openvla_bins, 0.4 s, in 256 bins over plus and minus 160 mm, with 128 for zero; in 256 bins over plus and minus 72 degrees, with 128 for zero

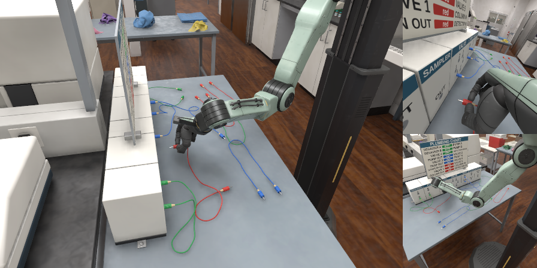R -82 49 982, -37 79 49, -16 -57 80, 0, tips 23 42 128, 25 67 131, 8 54 76, -13 52 68. Base. Camera 680, 0 -81 -58

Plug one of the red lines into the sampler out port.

118 136 132 128 129 129 0 129 128 128 128 128 128 128 128 128 128 128 128 128 128 128
